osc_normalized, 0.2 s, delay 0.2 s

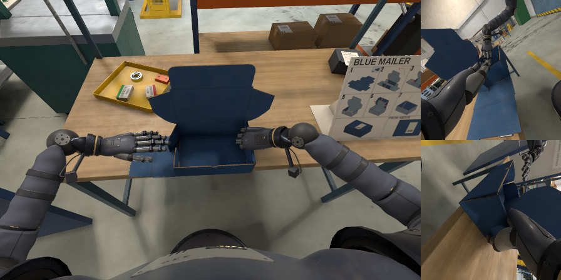R 466 -176 845, 53 -1 -85, 2 100 0, 3, tips 12 42 121, 18 60 125, 4 61 124, -13 60 122, -28 61 109. L 417 189 873, 2 -40 -91, -12 91 -40, 30, tips 55 -104 74, 26 -143 97, 4 -153 102, -18 -145 97, -40 -123 85. Base. Head -5 57. Camera 119 -6 1428, 54 -5 -84, -9 -100 0

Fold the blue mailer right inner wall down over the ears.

[0.000, 0.000, 0.000, 0.000, 0.000, 0.000, 1.00, 0.000, 0.000, 0.000, 0.000, 0.000, 0.000, 0.000, 0.000, 0.000, 0.000, 0.000, 0.000, 0.000, 0.000, 0.000, -0.013, 0.024, -0.127, 0.141, 0.020, 0.080, 0.38, 0.000, 0.000, 0.000, 0.000, 0.000, 0.000, 0.000, 0.000, 0.000, 0.000, 0.000, 0.000, 0.000, 0.000, 0.000, 0.000, 0.000, 0.000, 0.000, 0.000]
